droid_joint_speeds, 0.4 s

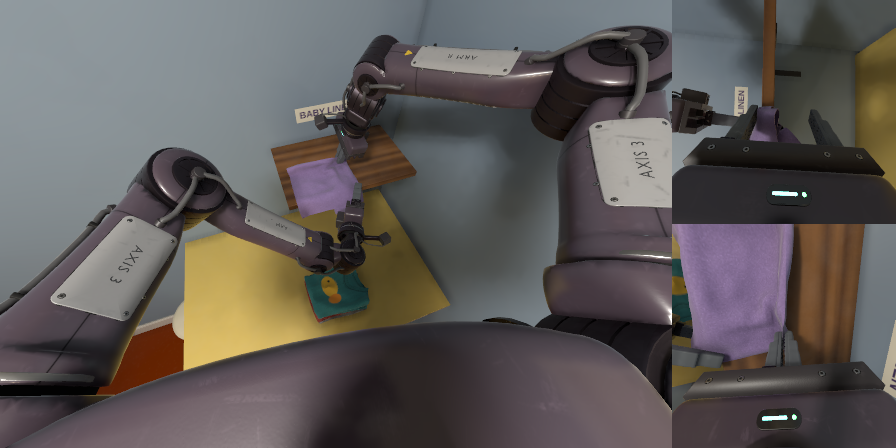R joints 107 29 -113 79 -59 12 43, 640 -121 399, 27 20 -94, 94 15 31, 3. L joints 87 -10 -143 87 28 -78 24, 541 -153 329, 94 -33 -11, -10 4 -99, 74. Torso joints 942. Base. Camera 127 -15 840, 54 -10 -83, -18 -98 0

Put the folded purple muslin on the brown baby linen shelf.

[0.00, 0.00, 0.00, 0.00, 0.00, 0.00, 0.00, 0.98, 0.03, 0.01, 0.04, 0.05, 0.00, -0.02, -0.02, 0.33, 0.000, 0.000, 0.000, 0.000]
